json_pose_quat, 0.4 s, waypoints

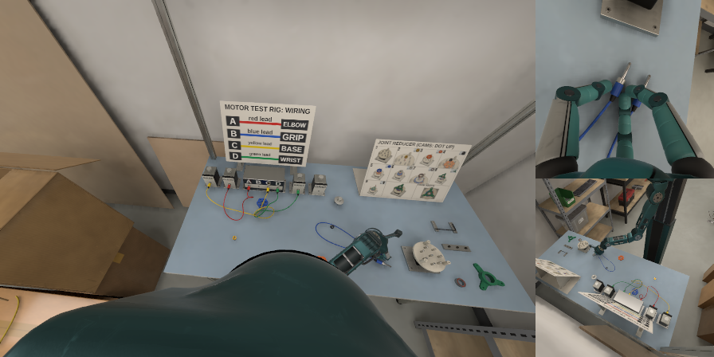R 417 -380 16, -6 -55 -83, -99 11 0, 13, tips 0 -30 153, 9 5 155, -4 2 152. Base. Camera 100 22 822, 57 17 -81, 29 -96 0
{"arm": {"position": [0.417, -0.380, 0.016], "rotation": [0.219, 0.638, -0.713, 0.193], "gripper": 0.013, "thumb": [0.000, -0.030, 0.153], "index": [0.009, 0.005, 0.155], "middle": [-0.004, 0.002, 0.152]}, "base": [0.000, 0.000, 0.000]}

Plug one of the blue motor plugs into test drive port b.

{"arm": {"position": [0.416, -0.381, 0.007], "gripper": 0.000, "thumb": [0.000, -0.023, 0.153], "index": [0.004, 0.002, 0.153], "middle": [-0.003, 0.002, 0.152]}}
